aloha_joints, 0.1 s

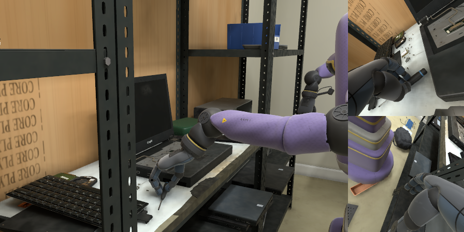R joints 56 84 -85 116 81 -49 -42, 281 -396 775, -10 -36 -93, 29 88 -38, 83, tips 17 -11 104, 26 92 107, 7 92 107. L joints 27 51 -29 89 25 -61 50, 500 468 757, 1 1 -100, -91 -43 -2, 5, tips 20 -47 100, 26 -67 107, 7 -67 107. Torso joints 291. Camera 118 1137 1100, 48 -86 -20, -87 -49 0
[0.464, 0.895, -0.506, 1.555, 0.438, -1.063, 0.875, 0.06, 0.020, -0.047, 0.100, 0.026, -0.067, 0.107, 0.007, -0.067, 0.107, 0.976, 1.469, -1.475, 2.024, 1.421, -0.861, -0.737, 1.00, 0.017, -0.011, 0.104, 0.026, 0.092, 0.107, 0.007, 0.092, 0.107, 0.291]

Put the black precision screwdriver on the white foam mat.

[0.465, 0.890, -0.511, 1.550, 0.439, -1.067, 0.872, 0.02, 0.020, -0.048, 0.100, 0.026, -0.066, 0.107, 0.007, -0.066, 0.107, 0.977, 1.469, -1.474, 2.024, 1.420, -0.864, -0.735, 1.00, 0.017, -0.011, 0.104, 0.026, 0.092, 0.107, 0.007, 0.092, 0.107, 0.291]
